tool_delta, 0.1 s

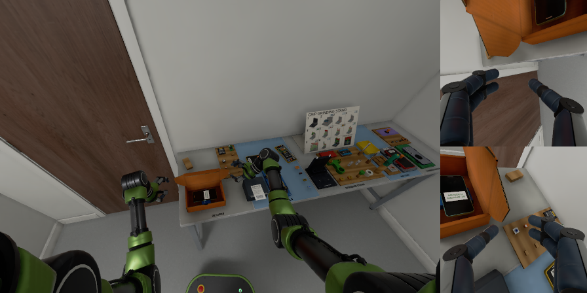R 76 791 539, -66 61 44, 20 -42 88, 46, tips 0 -32 145, 12 31 147, -12 31 147. L -290 785 429, 22 74 64, -3 66 -75, 45, tips 0 32 146, 12 -30 146, -12 -31 146. Base. Camera 942, 0 74 68, 100 0 0

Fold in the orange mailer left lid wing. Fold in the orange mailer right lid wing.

R500501501500500500501t500499500i500500500m500500500 L500485521506519447501t500500500i500500500m500500500 B500500500
